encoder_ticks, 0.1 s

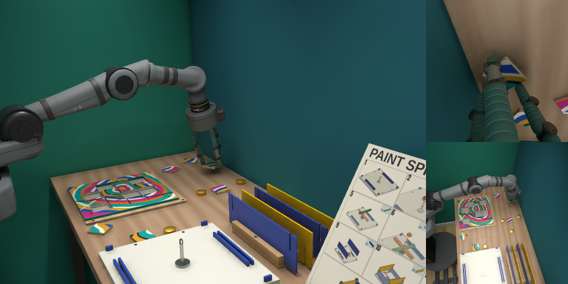R joints -28 25 66 36 -11 73 38, 787 144 44, 26 15 -95, -82 -49 -30, 57. Torso joints 683. Base. Camera 138 -1195 522, 42 87 -27, 89 -45 -5
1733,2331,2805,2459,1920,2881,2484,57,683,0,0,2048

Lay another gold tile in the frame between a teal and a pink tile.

1730,2353,2742,2548,1966,2897,2263,55,683,0,0,2048
